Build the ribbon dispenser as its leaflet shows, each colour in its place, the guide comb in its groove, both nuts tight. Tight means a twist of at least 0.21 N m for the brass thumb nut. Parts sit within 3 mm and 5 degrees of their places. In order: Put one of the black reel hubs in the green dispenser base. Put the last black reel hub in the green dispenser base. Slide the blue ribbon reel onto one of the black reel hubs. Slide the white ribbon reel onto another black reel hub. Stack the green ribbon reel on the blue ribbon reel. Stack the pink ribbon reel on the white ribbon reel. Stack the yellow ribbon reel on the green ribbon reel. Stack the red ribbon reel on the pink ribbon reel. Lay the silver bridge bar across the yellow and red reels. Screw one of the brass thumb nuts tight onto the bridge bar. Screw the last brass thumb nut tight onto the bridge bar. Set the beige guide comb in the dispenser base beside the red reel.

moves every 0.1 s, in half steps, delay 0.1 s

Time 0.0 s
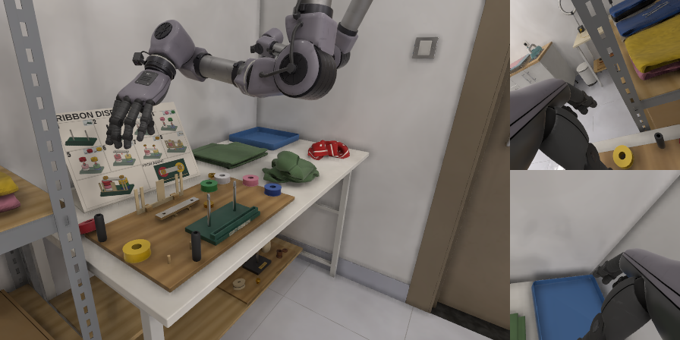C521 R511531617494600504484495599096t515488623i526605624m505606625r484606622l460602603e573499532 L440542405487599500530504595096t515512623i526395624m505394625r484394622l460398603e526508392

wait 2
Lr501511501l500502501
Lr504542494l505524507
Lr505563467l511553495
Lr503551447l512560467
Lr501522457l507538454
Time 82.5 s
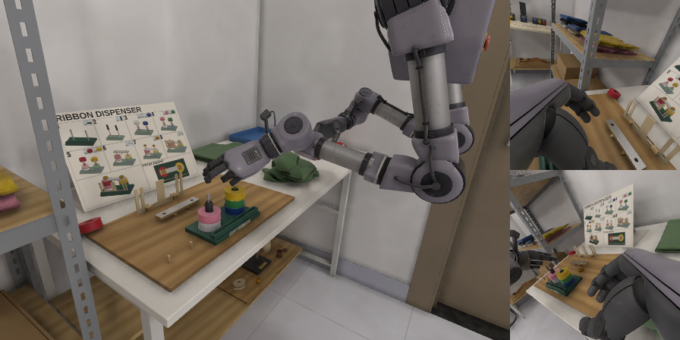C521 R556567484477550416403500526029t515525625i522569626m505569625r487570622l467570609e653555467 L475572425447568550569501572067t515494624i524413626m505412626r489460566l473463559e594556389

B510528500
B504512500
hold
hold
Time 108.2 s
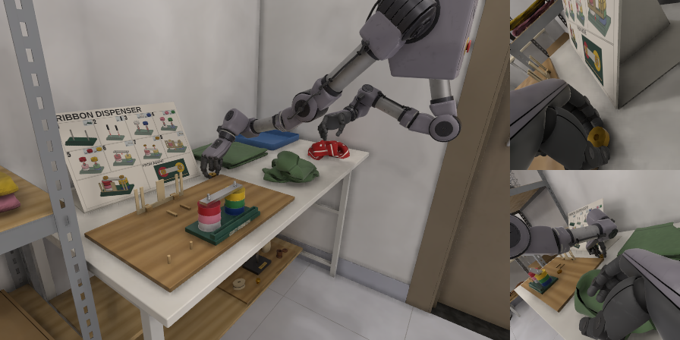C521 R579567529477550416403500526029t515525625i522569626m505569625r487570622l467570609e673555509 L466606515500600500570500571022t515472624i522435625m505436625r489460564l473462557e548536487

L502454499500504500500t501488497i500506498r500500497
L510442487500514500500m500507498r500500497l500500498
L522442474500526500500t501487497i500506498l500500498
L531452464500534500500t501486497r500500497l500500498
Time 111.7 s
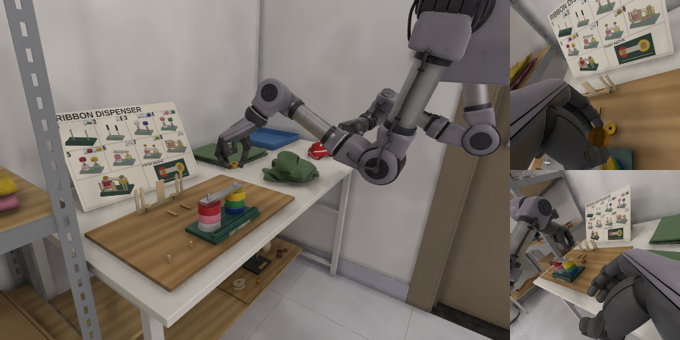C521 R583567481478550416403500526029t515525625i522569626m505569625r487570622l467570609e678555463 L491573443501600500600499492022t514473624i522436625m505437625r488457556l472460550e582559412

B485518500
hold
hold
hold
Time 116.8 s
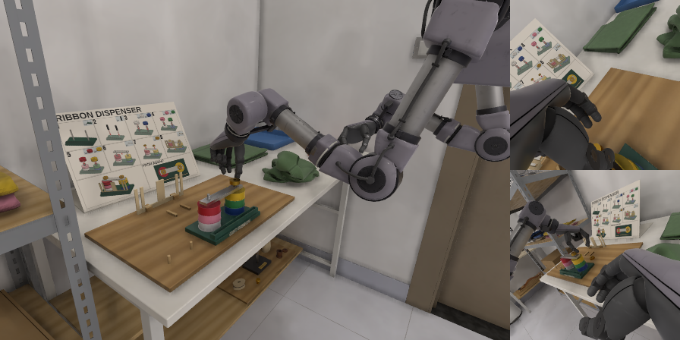C521 R583567476478550416403500526029t515525625i522569626m505569625r487570622l467570609e678555457 L490580447500600500555500416045t521483624i523423626m505423625r489460566l473463559e569558391

L507502480500486500500l500500501
L500500478500488500500t496501501
L494500479500488500500t495499500
L488500479500486500500t495499500
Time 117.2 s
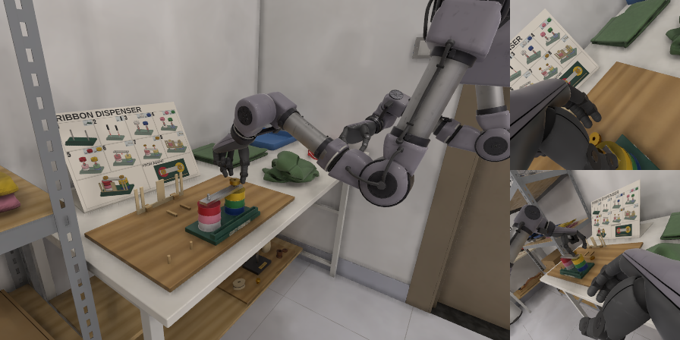C521 R583567476478550416403500526029t515525625i522569626m505569625r487570622l467570609e678555457 L491580443500600501561500421047t519486625i523423626m505423625r489460566l473463560e571559387

L482500481498486501500t494499500
L476500483498488501500t494497499
L473500491500488500500t494495499
L472498500500488500500
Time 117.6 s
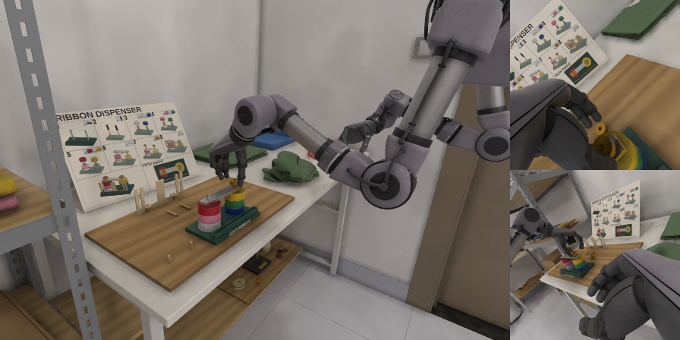C521 R584567476478550416403500526029t515525625i522569626m505569625r487570622l467570609e678555457 L488580440500600500569500428051t515489625i523423626m505423625r489460566l473463560e570558386

L475498507501488502500t498492499
L480498514501486502500t500492499
L486498518500486500500t502491500
L492498523500488500500t504492500
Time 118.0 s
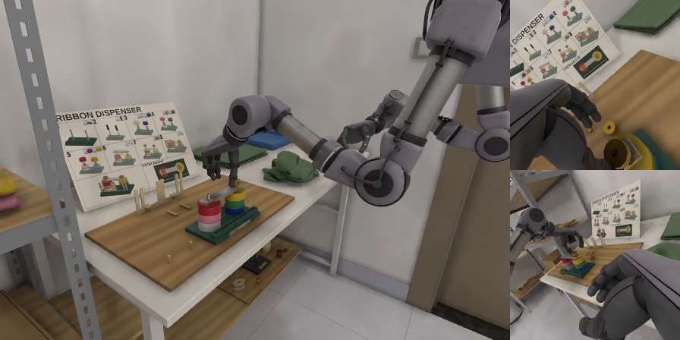C521 R583567476478550416403500526029t515525625i522569626m505569625r487570622l467570609e678555457 L483580441500600500576500436048t509486624i523423626m505423625r489460566l473463560e568558390

L497498525500488500500t506492500
L504500522500486500500t508495500
L513502518500486500500t508499500
L518504513500486500500t506503501
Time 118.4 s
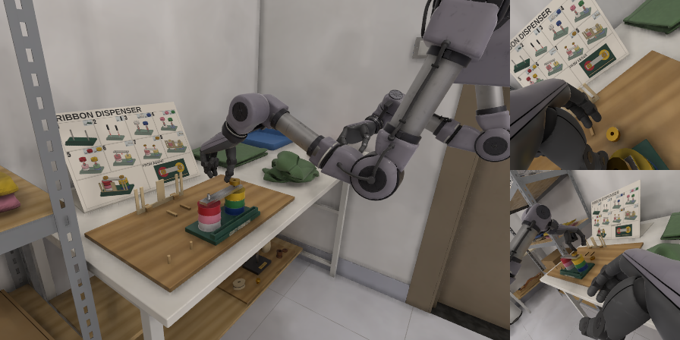C521 R583567476478550416403500526029t515525625i522569626m505569625r487570622l467570609e678555457 L482580444500600500581500442038t513476623i523423626m505423625r489460566l473463560e570558397

L520504507500486500500t504505501
L522504500500486500500t502507501
L521502492500486500500t500508501
L518502485500486500500t499508501
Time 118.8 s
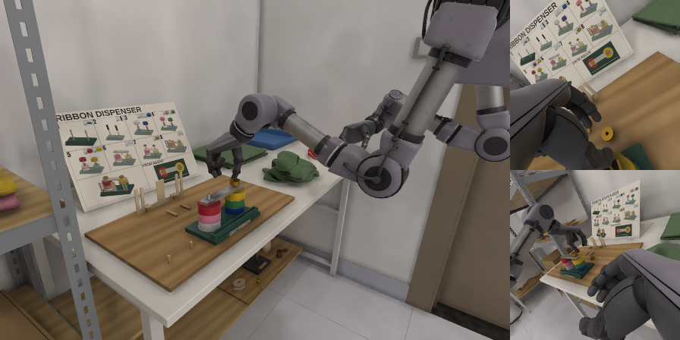C521 R583567476478550416403500526029t515525625i522569626m505569625r487570622l467570609e678555457 L486580445500600500587500452040t519478624i523423626m505423625r489460566l473463560e576559400

L514500480500488500500t497509501
L508502476500488500500t496509500
L503502473500488500500t495507500
L494500474498486501500
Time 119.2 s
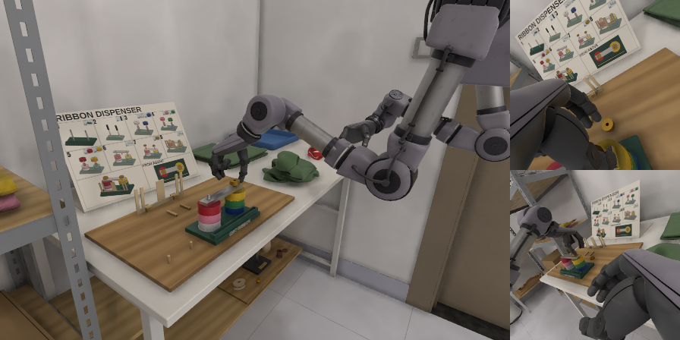C521 R584567476478550416403500526029t515525625i522569626m505569625r487570622l467570609e678555457 L488580441500600501592500460049t519487625i523423626m505423625r489460566l473463560e579560398

L489500476498486501500t494501500
L483500483500488500500t496498500
L480500486500488500500t498497499
L478498493500488500500t499495499
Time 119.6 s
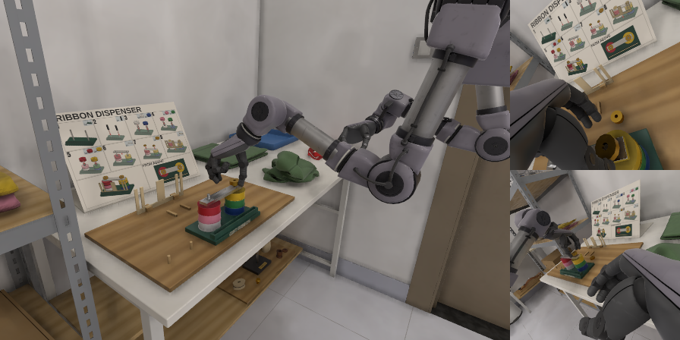C521 R584567476478550416403500526029t515525625i522569626m505569625r487570622l467570609e678555457 L485580437500600500595500469051t512489625i523423626m505423625r489460566l473463560e577560396

L478498500500488500500t501494499
L479500506500486500500t502493500
L481498512500486500500t503491500
L486498518500486500500t505490500
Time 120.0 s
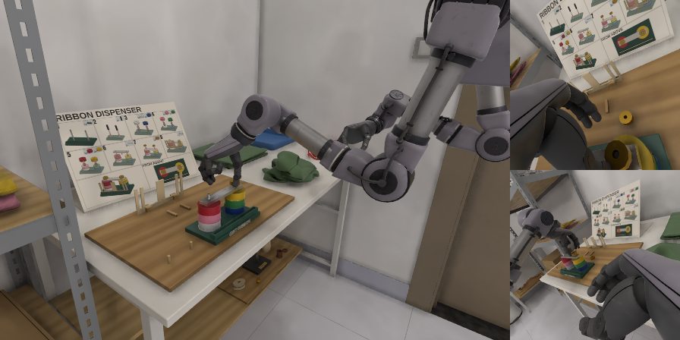C521 R584567476478550416403500526029t515525625i522569626m505569625r487570622l467570609e678555457 L482581436500600500597500478051t510490624i523423626m505423625r489460566l473463560e574559398

L492498523501486502500t507490500
L499500526503486501500t509492500
L508500527502486499500t511496501
L517502521500486500500t508502501
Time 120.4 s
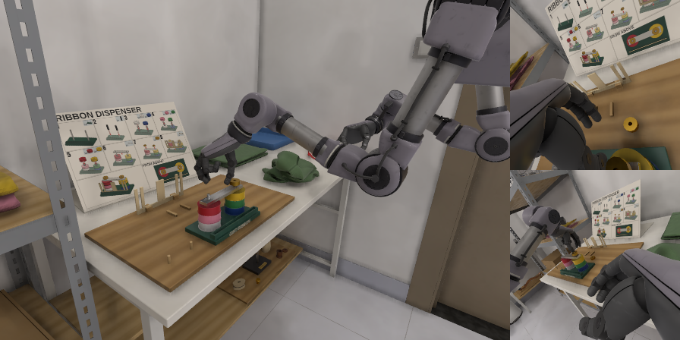C521 R583567476478550416403500526029t515525625i522569626m505569625r487570622l467570609e678555457 L480580440500600500599500487038t514476623i523423626m505423625r489460566l473463560e574558404

L520504512500486500500t505505501
L520502503500486500500t499505501
L520500497500486500500t497507501
L520502490500486500500t495507501
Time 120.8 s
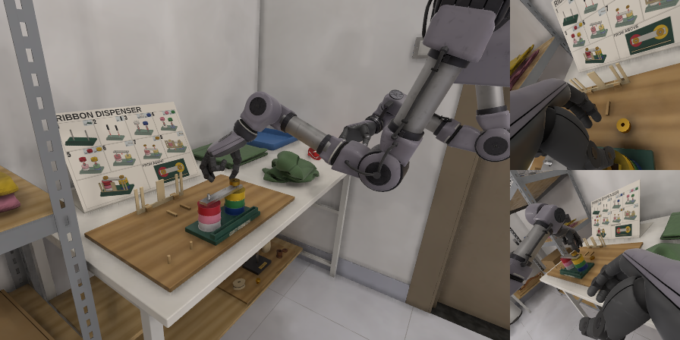C521 R583567476478550416403500526029t515525625i522569626m505569625r487570622l467570609e678555457 L484580442500600500600500498042t520480625i523423626m505423625r489460566l473463560e579558408

L518502487499488498500t495506500
L516502479499488498500t494506500
L510502475498488501500t494505499
L504500481t494503499
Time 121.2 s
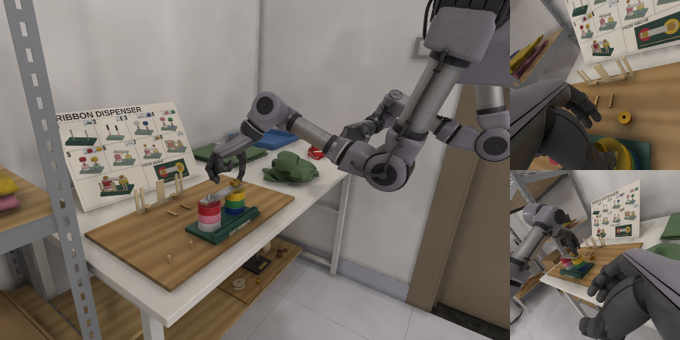C521 R583567476478550416403500526029t515525625i522569626m505569625r487570622l467570609e678555457 L488581439500600501600500507048t517486625i523423626m505423625r489460566l473463560e582559408

Lt495499499
L497498499500500500500
Lt499496500
L499500498t500495500
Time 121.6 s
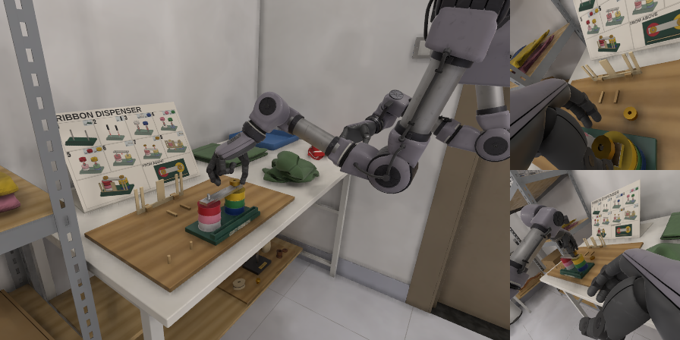C521 R583567476478550416403500526029t515525625i522569626m505569625r487570622l467570609e678555457 L488580438500600500600500509050t512488624i523423626m505423625r489460566l473463560e582559407

L496500491t501494500
L494498483t502494500
L489498483t502494500
L485498484t502493500
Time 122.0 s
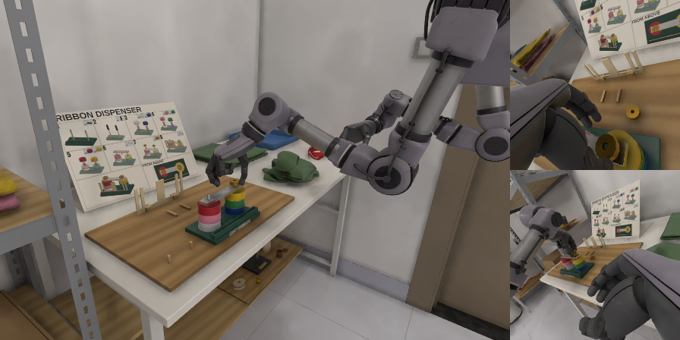C521 R584567476478550416403500526029t515525625i522569626m505569625r487570622l467570609e678555457 L487580435500600500600500509050t513488624i523423626m505423625r489460566l473463560e581559405

L479498489t501491500
L477500496t502490500
L475500503t503489500
L476498511
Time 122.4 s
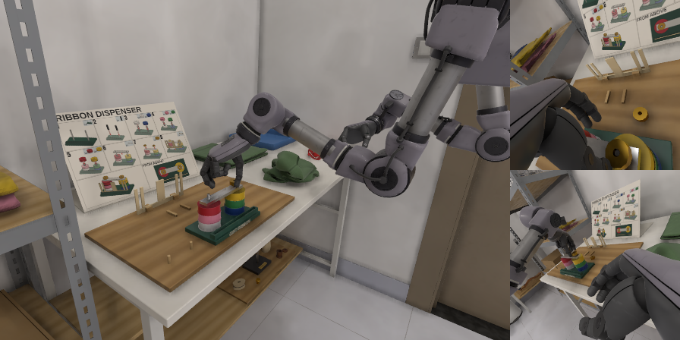C521 R584567476478550416403500526029t515525625i522569626m505569625r487570622l467570609e678555457 L483581433500600499600500509046t511484624i523423626m505423625r489460566l473463560e577559403

L482498520t506491499
L488500524t507494499
L497502527t507499500
L503502525t505503501
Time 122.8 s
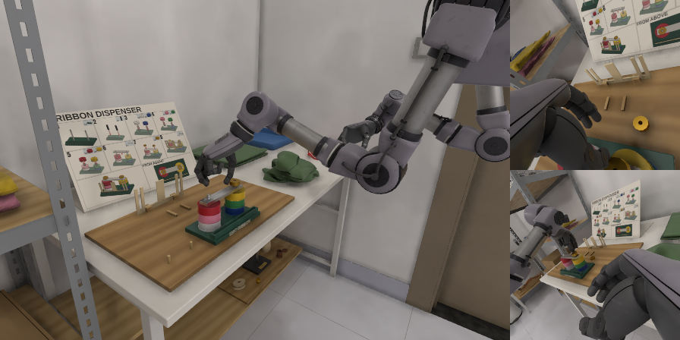C521 R583567476478550416403500526029t515525625i522569626m505569625r487570622l467570609e678555457 L480580438500600500600500509037t518475623i523423626m505423625r489460566l473463560e575558406

L508502521t502505501
L513502517t500507501
L518502513t499509501
L519500505t498508501
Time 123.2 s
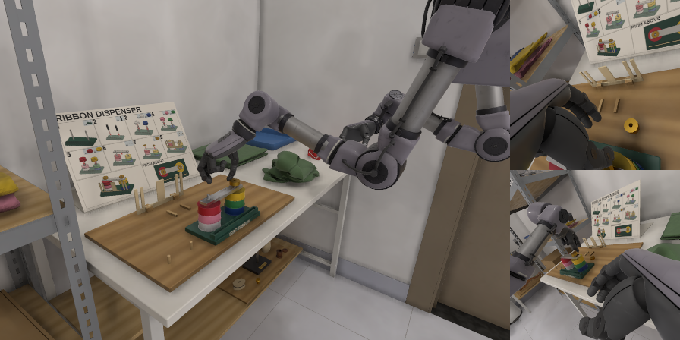C521 R583567476478550416403500526029t515525625i522569626m505569625r487570622l467570609e678555457 L482580441500600500600500509040t519478624i523423626m505423625r489460566l473463560e577557410

L521502498t496509500
L523502493t495509500
L521502488t495509500
L514502482t495506500
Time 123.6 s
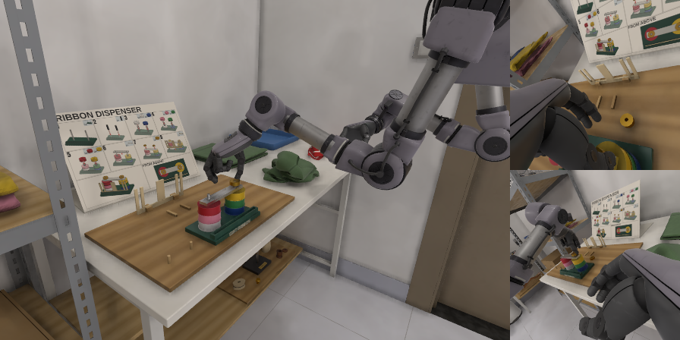C521 R583567476478550416403500526029t515525625i522569626m505569625r487570622l467570609e678555457 L487580440500600500600500509049t517487624i523423626m505423625r489460566l473463560e581558410

L508502477t495503500
L502500478t496500500
L495498481t498498500
L490500480t499497500
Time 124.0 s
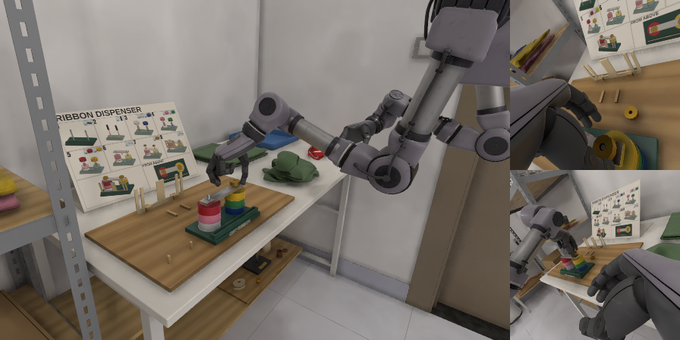C521 R584567476478550416403500526029t515525625i522569626m505569625r487570622l467570609e678555457 L487580436500600500600500509052t513490624i523423626m505423625r489460566l473463560e582559406

L485500484t500495500
L481500490t501494500
L480500497t501493500
L477498502500500500500t502492500
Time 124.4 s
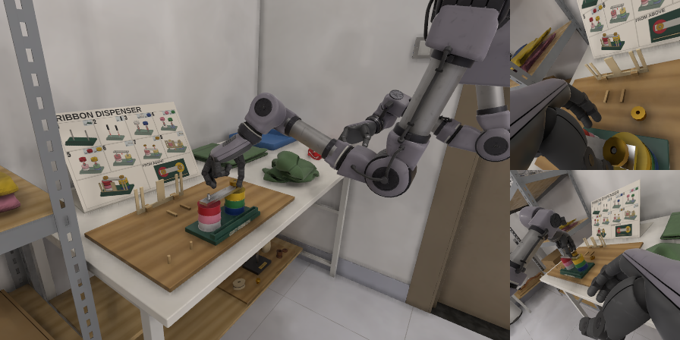C521 R584567476478550416403500526029t515525625i522569626m505569625r487570622l467570609e678555457 L484581433500600500600500509051t511489624i523423626m505423625r489460566l473463560e578559403

L478498510t504491500
L481498518t506490499
L486500525t508491499
L492500529t509493500
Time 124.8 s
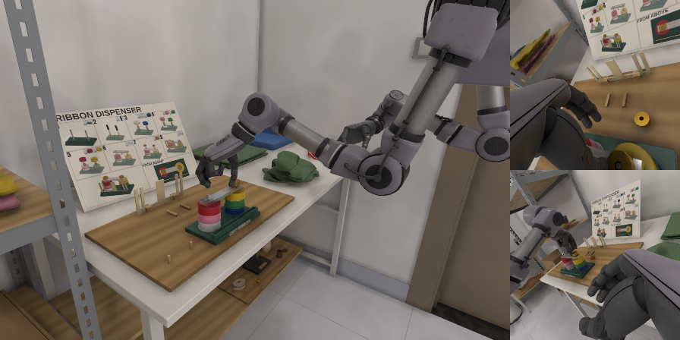C521 R583567476478550416403500526029t515525625i522569626m505569625r487570622l467570609e678555457 L480580435500600499600500508041t511479623i523423626m505423625r489460566l473463560e575558404

L503502529t508499501
L511502524t506503501
L515502516t503505501
L518502512t500507501
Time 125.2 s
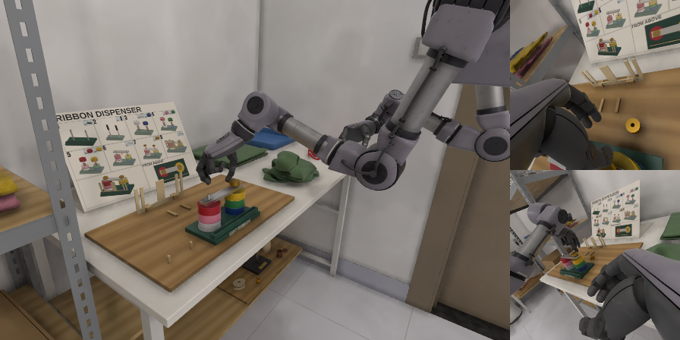C521 R583567476478550416403500526029t515525625i522569626m505569625r487570622l467570609e678555457 L481580440500600500600500509038t520476624i523423626m505423625r489460566l473463560e576557409

L520502507t498508501
L522502500t497508501
L521500492t496507500
L518500487t495507500
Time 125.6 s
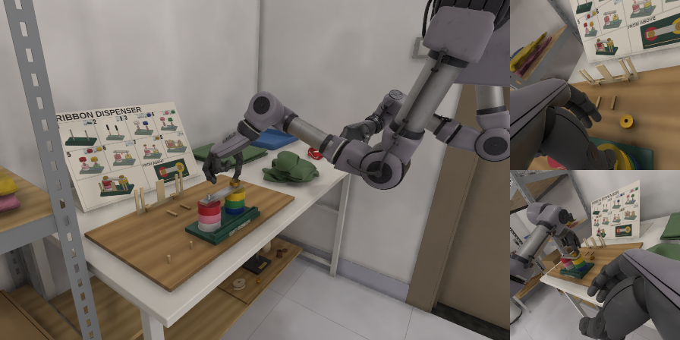C521 R583567476478550416403500526029t515525625i522569626m505569625r487570622l467570609e678555457 L486581440500600500600500509045t519483625i523423626m505423625r489460566l473463560e580558410

L515502483t495506500
L510500481t494503500
L503500486
Lt498497500
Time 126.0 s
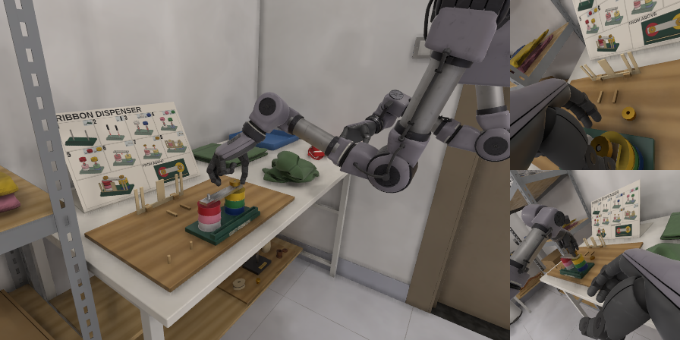C521 R583567476478550416403500526029t515525625i522569626m505569625r487570622l467570609e678555457 L488581437500600500600500509050t514488625i523423626m505423625r489460566l473463560e582559408

Lt500496500
Lt501495500
hold
Lt501495499
L496498495t501494499
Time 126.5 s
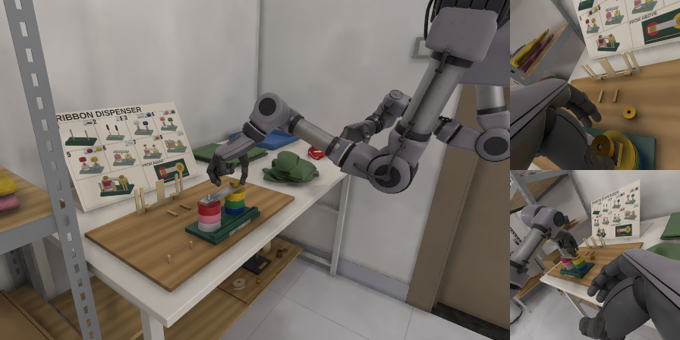C521 R584567476478550416403500526029t515525625i522569626m505569625r487570622l467570609e678555457 L488581438500600500600500509049t514487625i523423626m505423625r489460566l473463560e582559407

L495498487t501494499
L490498480t501493500
L484498480t500492499
L477498485t500491499
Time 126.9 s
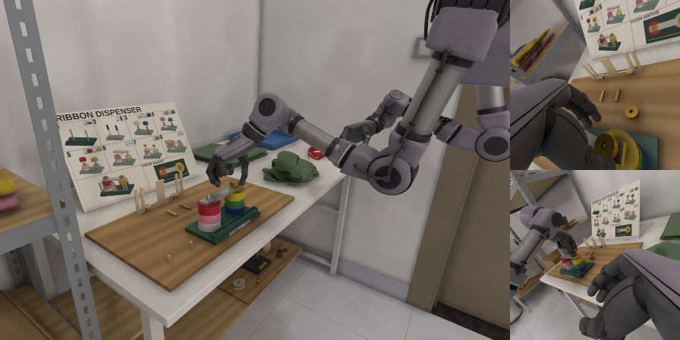C521 R584567476478550416403500526029t515525625i522569626m505569625r487570622l467570609e678555457 L487581434500600500600500509051t515489624i523423626m505423625r489460566l473463560e581559404

L474498493t500489499
L475498501t502488499
L476498509t504488500
L479498519t505490500
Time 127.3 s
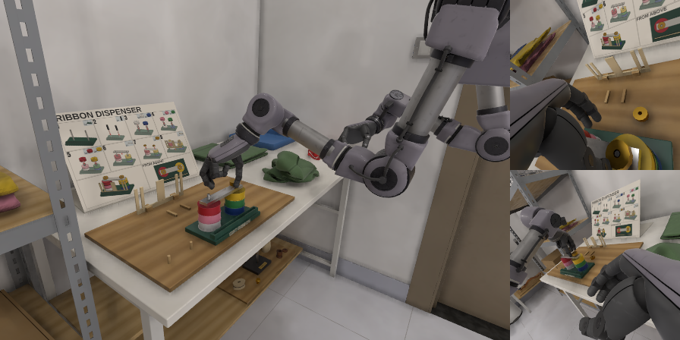C521 R583567476478550416403500526029t515525625i522569626m505569625r487570622l467570609e678555457 L483581433500600499600500508046t511484624i523423626m505423625r489460566l473463560e576559403

L486498525t506493500
L496500527t506498500
L503502525t504502500
L507502519t500507501
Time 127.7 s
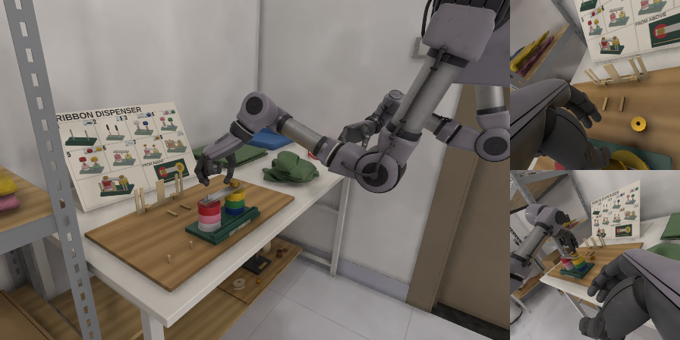C521 R583567476478550416403500526029t515525625i522569626m505569625r487570622l467570609e678555457 L480580438500600500600500508036t517474623i523423626m505423625r489460566l473463560e575557407

L513502517t499509501
L520502512t498510501
L523502504t497510501
L525502497t497511501
